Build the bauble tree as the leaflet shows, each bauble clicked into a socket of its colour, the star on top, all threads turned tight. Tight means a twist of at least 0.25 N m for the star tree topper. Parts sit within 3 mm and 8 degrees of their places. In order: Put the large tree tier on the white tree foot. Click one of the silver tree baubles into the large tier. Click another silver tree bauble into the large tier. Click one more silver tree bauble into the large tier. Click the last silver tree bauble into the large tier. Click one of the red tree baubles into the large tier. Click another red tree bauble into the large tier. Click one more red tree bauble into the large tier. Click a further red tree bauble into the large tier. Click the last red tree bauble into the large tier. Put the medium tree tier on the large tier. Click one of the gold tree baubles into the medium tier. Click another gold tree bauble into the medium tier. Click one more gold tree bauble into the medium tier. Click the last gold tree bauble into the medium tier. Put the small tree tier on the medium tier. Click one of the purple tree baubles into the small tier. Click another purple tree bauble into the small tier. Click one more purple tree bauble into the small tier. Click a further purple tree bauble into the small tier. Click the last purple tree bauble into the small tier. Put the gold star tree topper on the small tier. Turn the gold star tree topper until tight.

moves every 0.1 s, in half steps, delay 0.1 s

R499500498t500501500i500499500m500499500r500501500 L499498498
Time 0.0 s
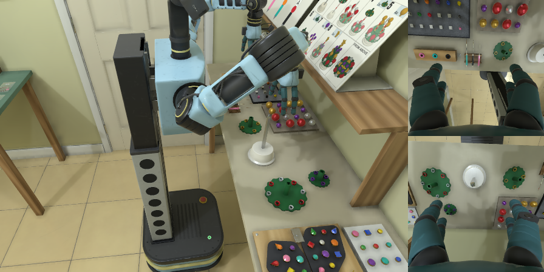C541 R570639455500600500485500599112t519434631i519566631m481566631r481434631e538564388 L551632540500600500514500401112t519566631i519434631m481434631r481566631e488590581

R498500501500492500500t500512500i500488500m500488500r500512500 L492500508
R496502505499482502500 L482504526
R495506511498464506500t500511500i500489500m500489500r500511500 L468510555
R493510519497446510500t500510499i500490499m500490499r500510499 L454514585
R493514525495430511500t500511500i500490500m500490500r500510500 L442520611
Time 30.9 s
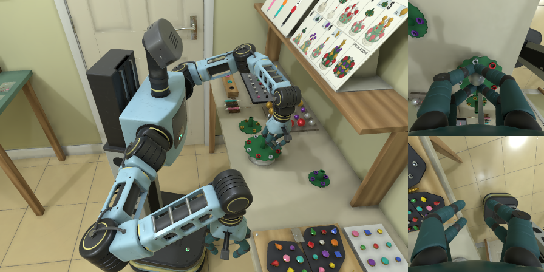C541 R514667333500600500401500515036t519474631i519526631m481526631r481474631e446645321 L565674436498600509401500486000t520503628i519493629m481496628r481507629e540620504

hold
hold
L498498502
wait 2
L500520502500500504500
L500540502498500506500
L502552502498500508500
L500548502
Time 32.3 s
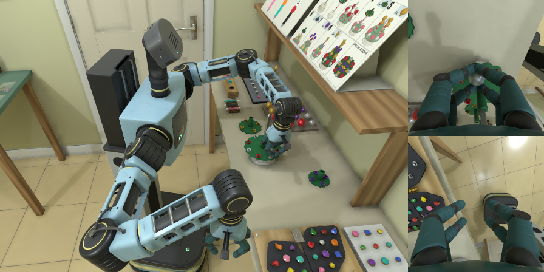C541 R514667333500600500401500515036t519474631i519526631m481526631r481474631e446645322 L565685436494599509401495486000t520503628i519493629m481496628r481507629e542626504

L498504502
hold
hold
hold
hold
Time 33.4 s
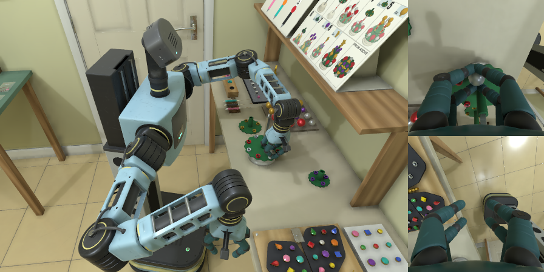C541 R513667333500600500401500515036t519474631i519526631m481526631r481474631e446645321 L565686436494599508401495486000t520503627i519493629m481496628r481507629e542626504

hold
L500508502
L500498502
L500492502
L500488502
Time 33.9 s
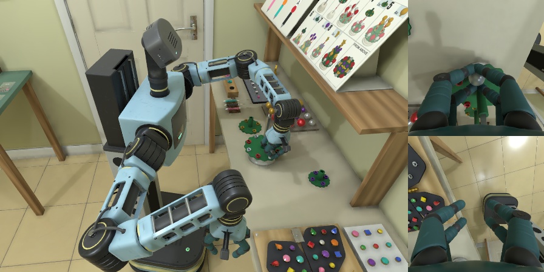C541 R514667333500600500401500515036t519474631i519526631m481526631r481474631e446645321 L565686436494599509401495486000t520503627i519493629m481497628r481507629e542627504

L498488502
hold
hold
hold
hold
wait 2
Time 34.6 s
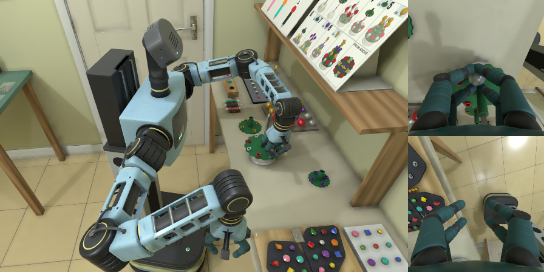C541 R514667333500600500401500515036t519474631i519526631m481526631r481474631e446645321 L565685436494599508401495486000t520503627i519493629m481497628r481507629e542626504

L498502502
L498506502
L498508502
hold
hold
hold
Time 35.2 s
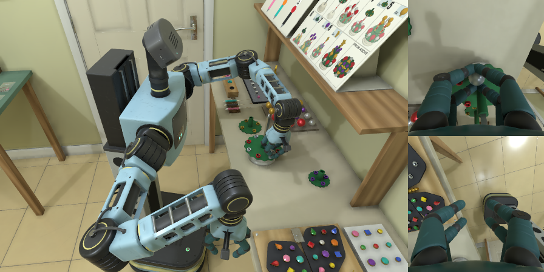C541 R514667333500600500401500515036t519474631i519526631m481526631r481474631e446645322 L565686436494599509401495486000t520503627i519493629m481497628r481507629e542626504

hold
Lt500514504i500500498
Lt500522505i500493499
Lt500523505
Lt500524504i500493499
Lt500511500i500491500
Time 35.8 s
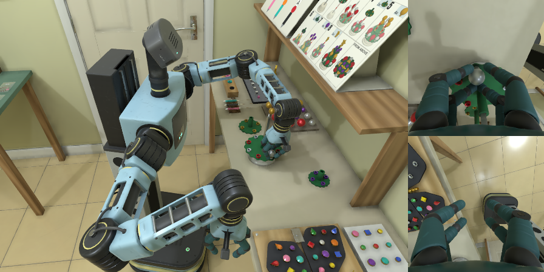C541 R514667333500600500401500515036t519474631i519526631m481526631r481474631e446645322 L565686436494599509401495486015t520520632i519489628m481497628r481506629e542627504

Lt500499499i500488501
Lt500492499i500492503
Lt499489499i500499502
Lt499492499i500504502
Lt498494499i500505501
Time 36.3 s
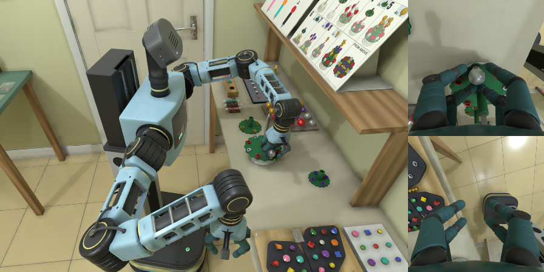C541 R514667333500600500401500515036t519474631i519526631m481526631r481474631e446645322 L565686437494599509401495486028t520522632i519478630m481497628r481506629e542627504

Li500504501
Lt499498500
hold
Lt500499500
Lt500499500m500493501r500503500
Lm500485503r500512502
L498500500
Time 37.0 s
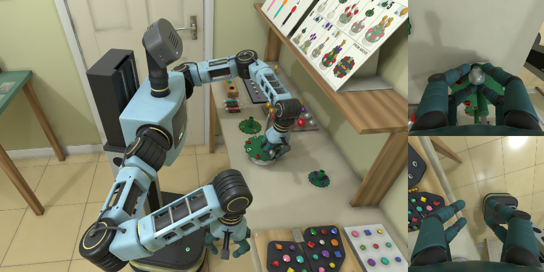C541 R514667333500600500401500515036t519474631i519526631m481526631r481474631e446645322 L565686437494599509401495486018t519517631i519483631m481497628r481506629e542627504

Lm500488503r500511502
L498500502m500495501
Lr500502501
L500486502r500499500
L500466502m500501500r500499500
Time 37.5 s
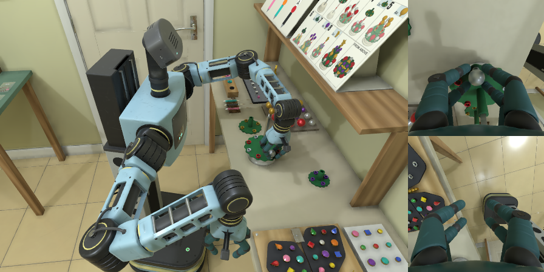C541 R514667332500600500401500515036t519474631i519526631m481526631r481474631e446645321 L565686436494599509401495486017t519517631i519483631m481482631r481518631e542627504

L502452500500484500500
L506450498500454500500r500499500
L508458494500422498500
L510468492498396498500e494480492
L512478491500382498500e494480494
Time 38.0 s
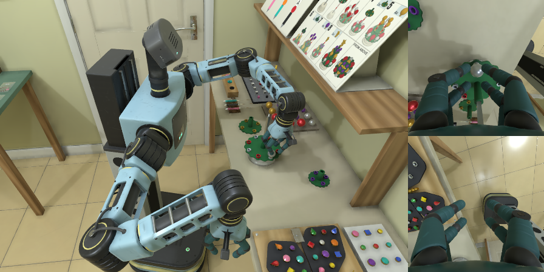C541 R514667333500600500401500515036t519474631i519526631m481526631r481474631e446645321 L566679436492599507406495467017t519517631i519483631m481483631r481517631e542624503

L512486491500374498500
L514490493500372500500
L514494495500370500500
L516496499500370500500
L516498503500372502500
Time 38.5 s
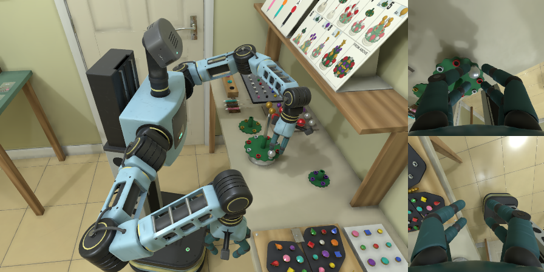C541 R514667332500600500401500515036t519474631i519526631m481526631r481474631e446645322 L569676433490600500463496407017t519517631i519483631m481483631r481517631e541620503

L516500505500372504500e494486510
L518504509500372504500e493484512
L519506513498370506500e493484518
L521510519496370506500e495486524
L525514525494372506500
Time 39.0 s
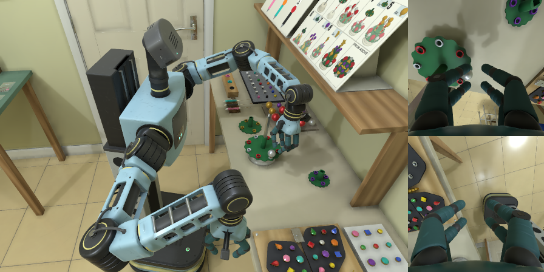C541 R514667333500600500401500515036t519474631i519526631m481526631r481474631e446645322 L572676434491599492541497409017t519517631i519483631m481483631r481517631e539618506

L529518533492372506500
L534520541490372506500
L538522548486372505500
L547526560484372503500
L555528570480374499500e482484555
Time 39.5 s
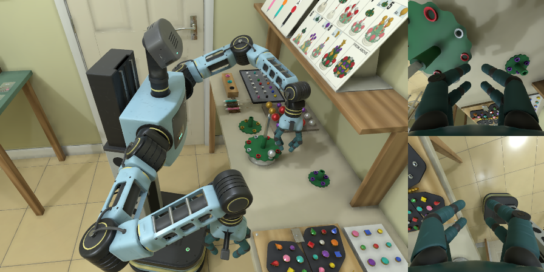C541 R514667333500600500401500515036t519474631i519526631m481526631r481474631e446645322 L579680440500598482599497485017t519517631i519483631m481483631r481517631e538615514

L570528583478376495500e480488557
L584526598478380491500e483502563
L599520608477388487500e491524564
L607514614481400485500e497540560
L613508617485412485500e500540544
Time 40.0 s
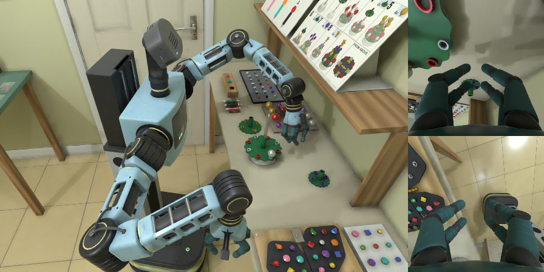C541 R514667332500600500401500515036t519474631i519526631m481526631r481474631e446645322 L595685456522595476576498565017t519517631i519483631m481483631r481517631e535615527

L611506621489422486500e503532526
L607504626496426492500e509536512
L600504632500426500500
L584510631502428510500
L563514621503434518500
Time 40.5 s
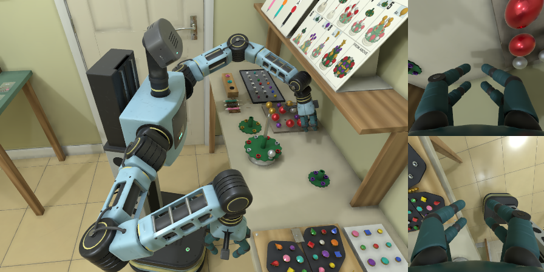C541 R514667333500600500401500515036t519474631i519526631m481526631r481474631e446645322 L617687480539591488529500596017t519517631i519483631m481483631r481517631e535622533

L540514598503446522500
L521512573503458520500
L508506544501472514500
L501504522
L498500508500494504500
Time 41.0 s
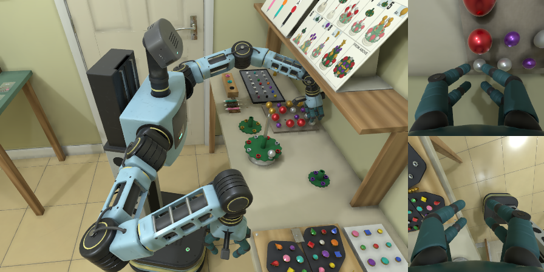C541 R514667333500600500401500515036t519474631i519526631m481526631r481474631e446645322 L626690499530596501495501600017t519517631i519483631m481483631r481517631e539627527

L496500504
hold
hold
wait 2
L498514502t500504500i500496500m500496501r500504500
L498530502502500498500
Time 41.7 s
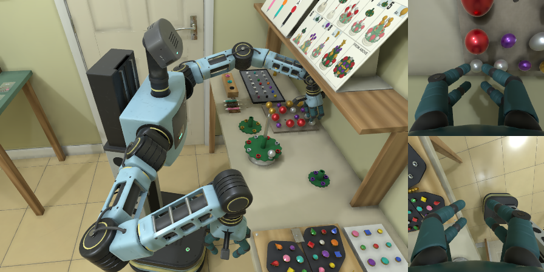C541 R514667333500600500401500515036t519474631i519526631m481526631r481474631e446645322 L626690500527596502490500600017t519517631i519483631m481483631r481517631e540628526

L498540504t500504500m500496500
L498538504m500498500
L496530502
L496522502
hold
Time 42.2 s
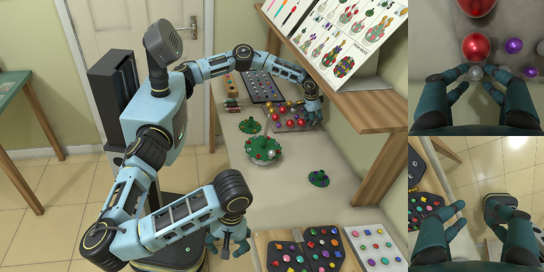C541 R514667333500600500401500515036t519474631i519526631m481526631r481474631e446645322 L626696501528596503490500600025t519521631i519479631m481479631r481521631e540630526

hold
hold
hold
L498500500t500495500i500505500m500505500r500495500
hold
Lt500495500i500505500m500505500r500495500
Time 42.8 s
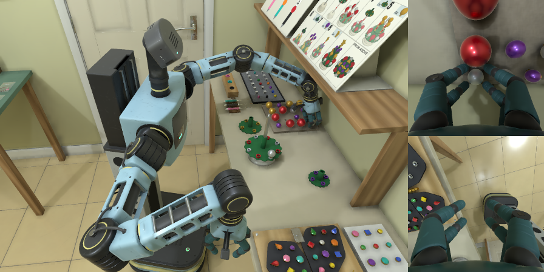C541 R514667333500600500401500515036t519474631i519526631m481526631r481474631e446645322 L626698501528596503490500600022t519519631i519481631m481481631r481519631e540631526

L498500502t500495500i500505500m500505500r500495500
Lt500495500i500505500m500505500r500495500
Lt500495500i500505500m500505500r500495500
Lt500495500i500505500m500505500r500495500
Lt500494500i500505500m500503500r500494500
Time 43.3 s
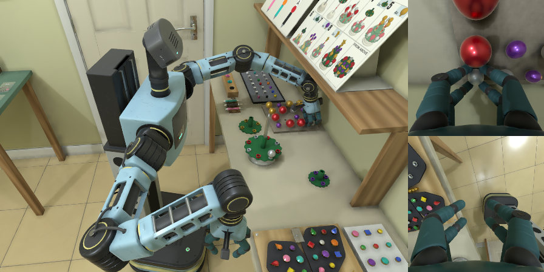C541 R514667333500600500401500515036t519474631i519526631m481526631r481474631e446645322 L626698501528596503490500600008t519512631i519488631m481487631r481512631e540631526

Lt500494497i500509496m500509496r500491496
L498494500t500485491i500524486m500524486r500476486
L498476500t500477485i500536474m500537474r500464474
L496454498500506496500t500475484i500538471m500539471r500462470
L481438481499530482500t499478486i500536473m500535473r500464472
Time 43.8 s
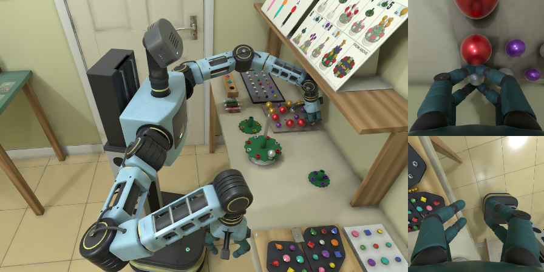C541 R514667333500600500401500515036t519474631i519526631m481526631r481474631e446645322 L626696501528596503490500600000t520504628i519493629m481495628r481506629e540631526

L462434462499558468500i500535473m500532475r500465473
L438442445492588458500m500532475
L413452440488608458500
L388464445485622469500
L368472454487630481500e426536601
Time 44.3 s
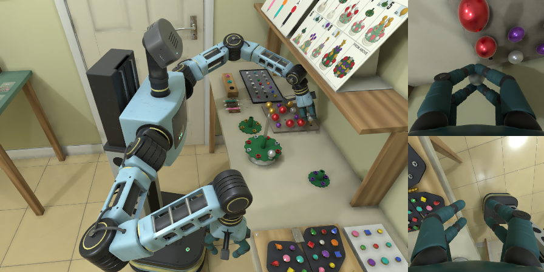C541 R514667333500600500401500515036t519474631i519526631m481526631r481474631e446645322 L617685492545588482538500593000t520504628i519493629m481496628r481506629e531625542

L351480468498630496500e437534577
L341486481508630506500e454524550
L337492489520630511500e469510529
L338494495530632511500
L348496497534632507500
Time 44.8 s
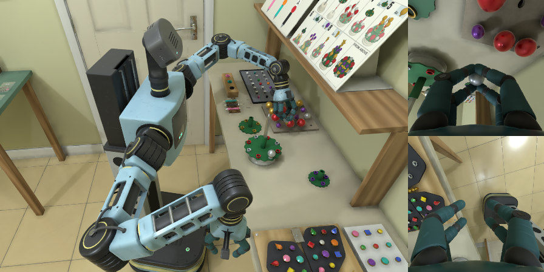C541 R514667333500600500401500515036t519474631i519526631m481526631r481474631e446645321 L590682486520587456592498538000t520503628i519493629m481496628r481506629e518630558

L358496498536632502500
L374496495534632497500
L388496493532632491500
L403496490525634487500e519478477
L415496488519634485500e519478477
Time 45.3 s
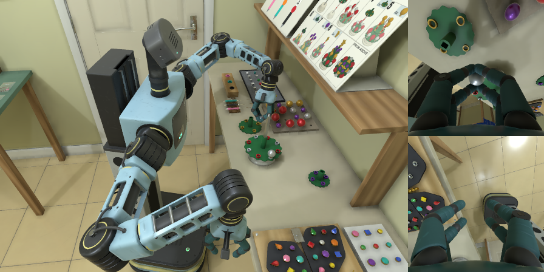C541 R514667333500600500401500515036t519474631i519526631m481526631r481474631e446645322 L562681485489596476587498451000t520503628i519493629m481496628r481506629e518629558

L427494485513634487500e519478475
L437494481508634490500e521484475
L449494478504634492500e523488473
L457492476502634492500e523488473
L463492472500634494500e525488469
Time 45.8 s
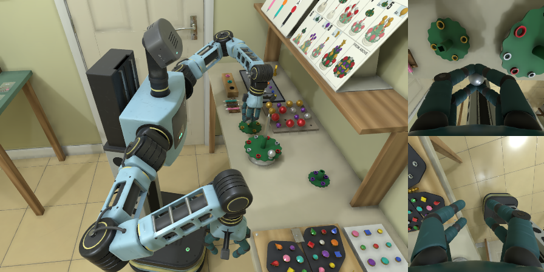C541 R514667333500600500401500515036t519474631i519526631m481526631r481474631e446645321 L546680482487599499503500400000t520503628i519493629m481496628r481506629e522625553

L467492469498634496500e525490467
L475492467498634500500e528490461
L478490463500634502500e530492459
L484490461502632502500e532490453
L488490456502632502500e532492449
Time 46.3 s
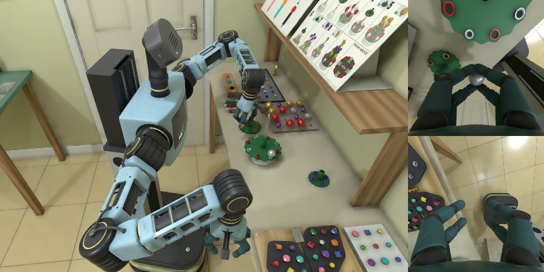C541 R514667333500600500401500515036t519474631i519526631m481526631r481474631e446645322 L541679475493599509421500439000t520503628i519493629m481496628r481506629e527622546

L492490452504632502500e532490445
L496490448506634502500e532490443
L500488442508634500500
L501488436510634498500
L507488430510632494500
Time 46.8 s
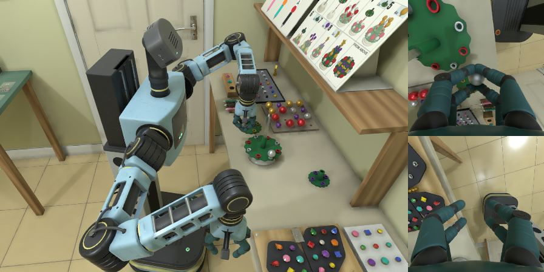C541 R514667333500600500401500515036t519474631i519526631m481526631r481474631e446645321 L540677465504599515404500527000t520503628i519493629m481496628r481506629e534620535

L509488426512630491500e521488429
L513490427510616490500
L513490433509598488500
L512492447506572490500
L508494464504550492500
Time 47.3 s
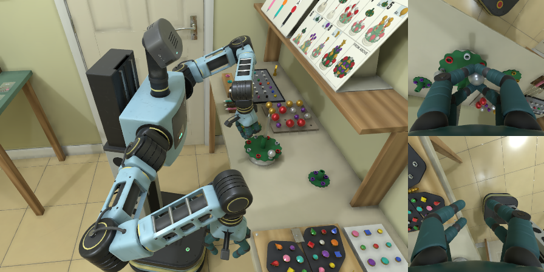C541 R514667332500600500401500515036t519474631i519526631m481526631r481474631e446645321 L543675451520597513449499586000t520503628i519493629m481496628r481506629e538618521

L505496480500528494500
hold
hold
hold
L498500502500500500500
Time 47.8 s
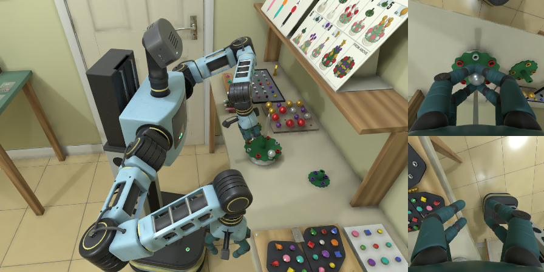C541 R514667333500600500401500515036t519474631i519526631m481526631r481474631e446645321 L544674446527596509469500595000t520503628i519493629m481496628r481506629e539618518

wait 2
L498520500502500502500
L498538498504500502500
L498550498506500502500
L498550500506500502500
L498540500
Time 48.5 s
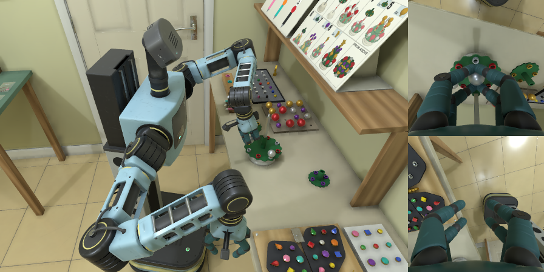C541 R514667333500600500401500515036t519474631i519526631m481526631r481474631e446645321 L544679446526596511469497595000t520503628i519493629m481496628r481506629e540620516

L498532502
L498522502
L498516502
hold
hold
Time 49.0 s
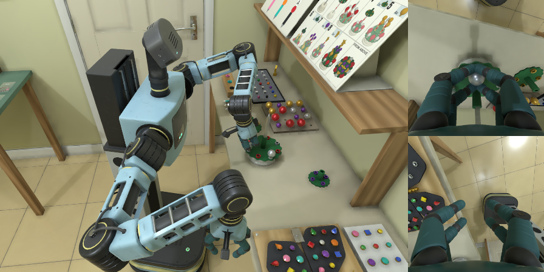C541 R514667333500600500401500515036t519474631i519526631m481526631r481474631e446645321 L544685446525596513469496595000t520503627i519493629m481496628r481506629e541623514

hold
hold
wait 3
L498498502
L498490502
L498488500
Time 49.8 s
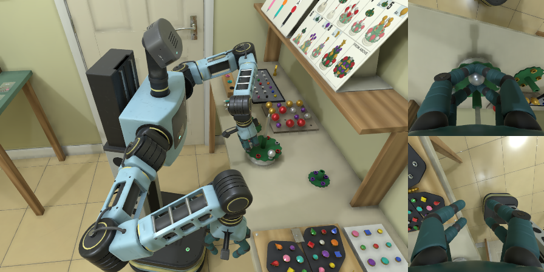C541 R514667333500600500401500515036t519474631i519526631m481526631r481474631e446645321 L544685446525596513469496595000t520503628i519493629m481496628r481506629e541623514

L500490498
L500500498
L500510500
L500514502
L498512502
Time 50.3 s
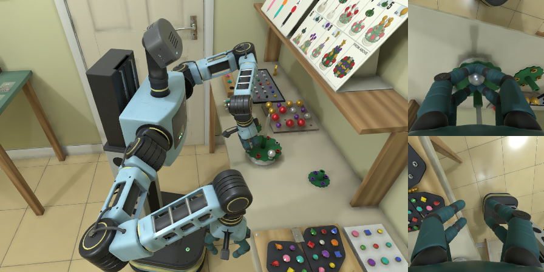C541 R514667332500600500401500515036t519474631i519526631m481526631r481474631e446645321 L544685445525596513469495595000t520503628i519493629m481496628r481506629e541623514

L498508502
hold
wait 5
L498502504
L496502506
L496508506
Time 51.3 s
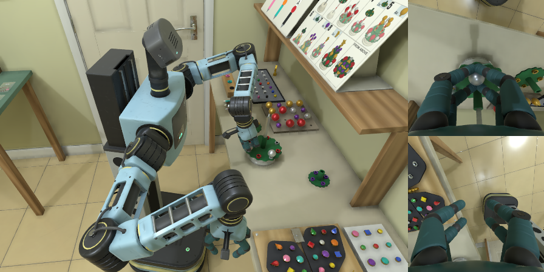C541 R514667333500600500401500515036t519474631i519526631m481526631r481474631e446645322 L544686445525596513469496595000t520503628i519493629m481496628r481506629e541623514

L498512506
L500518504
L500522504
hold
hold
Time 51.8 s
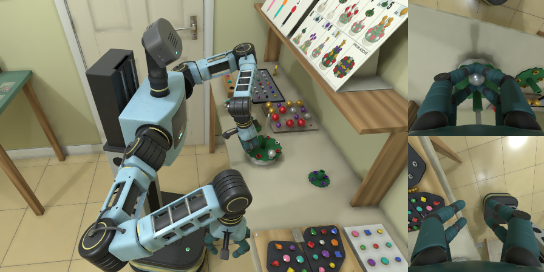C541 R514667333500600500401500515036t519474631i519526631m481526631r481474631e446645321 L544686446526596512469496595000t520503627i519494629m481496628r481506629e541624514

L498510504t498480487
L496500502
L496494502
L496488502
hold
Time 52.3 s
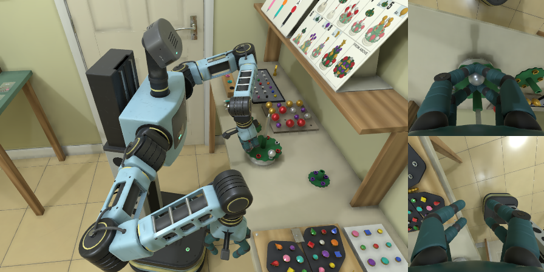C541 R514667333500600500401500515036t519474631i519526631m481526631r481474631e446645321 L544686446525596512470496595000t520503627i519494629m481496628r481506629e541624514

hold
hold
hold
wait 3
L498502502
L498506502
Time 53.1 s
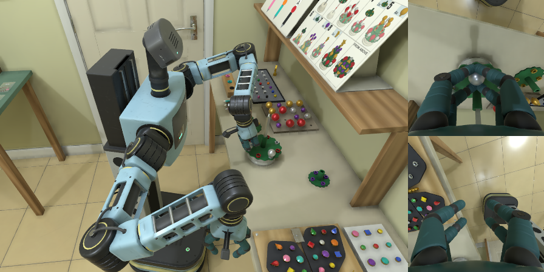C541 R514667333500600500401500515036t519474631i519526631m481526631r481474631e446645322 L544685446525596512470496595000t520503627i519493629m481496628r481506629e541623514

hold
L498504502
hold
hold
Lt499496499i500520488
Lt500521504i500492500
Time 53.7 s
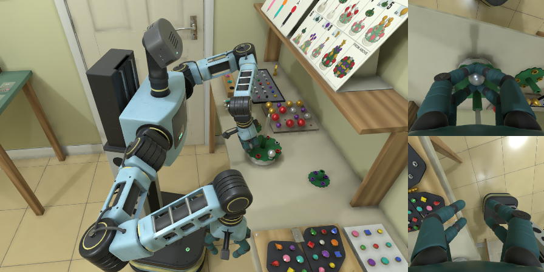C541 R514667333500600500401500515036t519474631i519526631m481526631r481474631e446645322 L544686446525596512470496595000t520503627i519493629m481496628r481506629e541624514

Lt500522505i500493499
Lt500522504
Lt500519501i500493499
Lt500504500i500490501
Lt500497499i500487502
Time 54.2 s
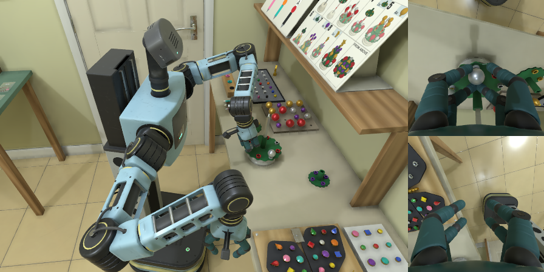C541 R514667333500600500401500515036t519474631i519526631m481526631r481474631e446645322 L545686446525596513469496595022t520525632i519487629m481496628r481506629e541623514

Lt500491499i500494502
Lt499491499i500501502
Lt499492500i500505501
Li500505501
Lt499496500
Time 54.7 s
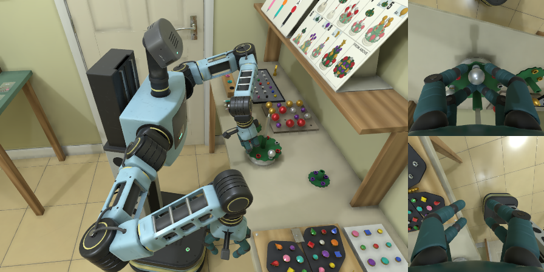C541 R514667333500600500401500515036t519474631i519526631m481526631r481474631e446645322 L545686446525596513469496595027t520522631i519479631m481496628r481506629e541623514

Li500502500
hold
Lm500496500r500501499
L494502500m500486503r500512502
Lm500486503r500512502
Lm500488503r500511502
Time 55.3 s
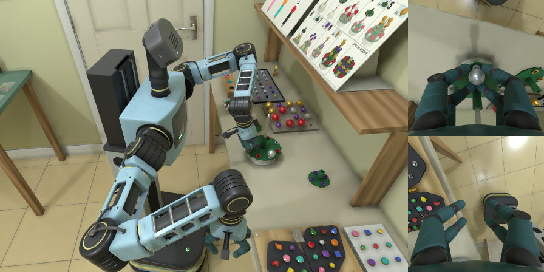C541 R514667333500600500401500515036t519474631i519526631m481526631r481474631e446645322 L544686446525596513469496595018t519517631i519483631m481491629r481510630e541623514

L498500502r500508501
Lm500498501
L500486502r500501500
L500466502m500501500r500499500
L495448514498484502500r500498500e490476510
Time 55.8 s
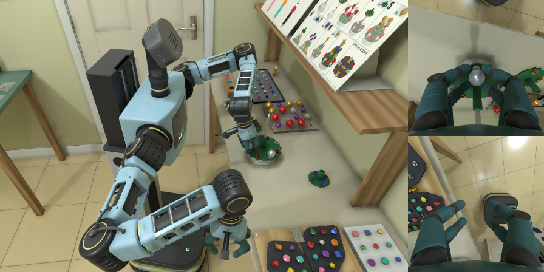C541 R514667333500600500401500515036t519474631i519526631m481526631r481474631e446645321 L544685446525596513469496595018t519517631i519483631m481482632r481519631e541624514

L484444539496454508500r500497500e485472529
L477452565493420512500r500498500
L474468583489392515500
L478482589489376513500
L482490589488370511500
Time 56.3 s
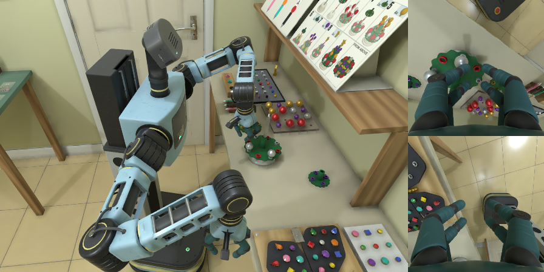C541 R514667332500600500401500515036t519474631i519526631m481526631r481474631e446645321 L541677453515598516439497579018t519517631i519483631m481483631r481517631e538620521

L488494583488366507500e466504588
L493498578490366504500e460504586
L501500570492364500500
L509500564494366500500
L516502557496366498500
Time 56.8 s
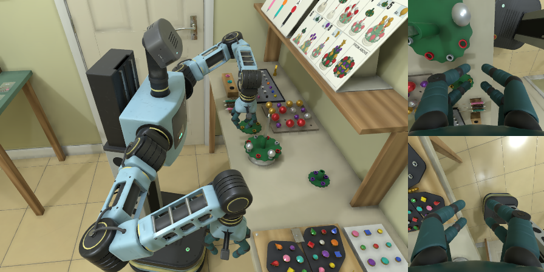C541 R514667333500600500401500515036t519474631i519526631m481526631r481474631e446645322 L539676471496599511400497491018t519517631i519483631m481483631r481517631e532621539

L522502551498366498500e464510554
L526504547500366498500e466506544
L532502541502366500500e470504537
L536504539502366502500e473506531
L542504534502366502500
